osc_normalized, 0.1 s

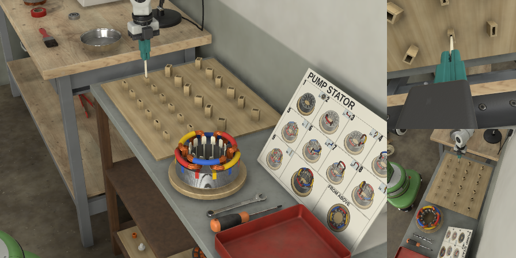R 694 149 121, 0 0 -100, -99 11 0, 2. Base. Camera -132 -1470 1007, 44 71 -55, 84 -54 -1

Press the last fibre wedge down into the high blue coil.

[-0.012, -0.065, 0.113, -0.001, -0.002, -0.026, 1.00, 0.000, 0.000, 0.000]
